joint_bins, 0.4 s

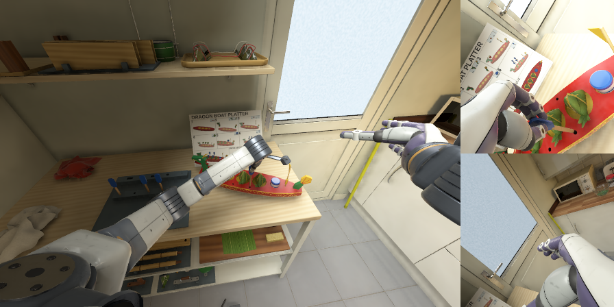R joints 90 48 -69 136 -149 91 -27, 539 -111 489, 71 62 -33, 67 -75 1, 96, tips 15 -12 123, 21 106 124, 4 106 125, -13 107 122, -28 104 102. L joints 48 19 -42 88 10 -93 40, 660 164 166, 1 18 -98, -99 -15 -4, 0, tips 15 -38 124, 23 -55 125, 6 -53 125, -10 -42 56, -22 -42 51. Torso joints 808. Base. Head 24 38. Camera 129 35 672, 72 32 -62, 40 -91 0

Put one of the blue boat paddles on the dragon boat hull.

128 128 128 128 128 128 128 255 128 128 128 128 128 128 128 128 128 128 128 128 128 128 128 125 132 127 128 135 140 114 0 128 128 128 128 128 128 128 128 128 128 128 128 128 128 128 128 128 128 128 128 128
